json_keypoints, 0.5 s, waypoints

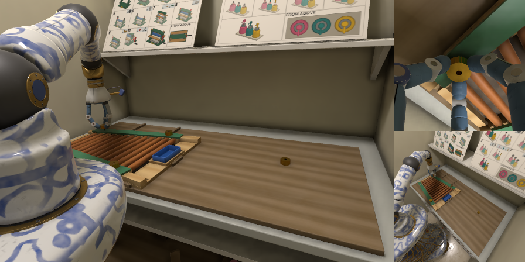R 565 376 865, 0 0 -100, -93 -38 0, 22, tips 0 -19 146, 16 9 147, -17 9 146. Base. Camera -131 -392 1147, 84 43 -32, 44 -90 -5
{"arm": {"points": [564.7, 376.3, 985.3, 583.9, 383.9, 865.3, 545.4, 368.1, 865.4], "thumb": [0.0, -19.3, 145.8], "index": [15.7, 9.0, 146.6], "middle": [-16.6, 9.4, 146.3]}, "base": [0.0, 0.0, 0.000]}

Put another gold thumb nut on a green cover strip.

{"arm": {"points": [564.7, 376.5, 977.7, 577.1, 381.4, 857.7, 552.2, 371.2, 857.7], "thumb": [0.0, -15.2, 144.8], "index": [9.8, 4.9, 143.6], "middle": [-9.5, 7.6, 143.3]}, "base": [-0.1, -0.1, 0.000]}
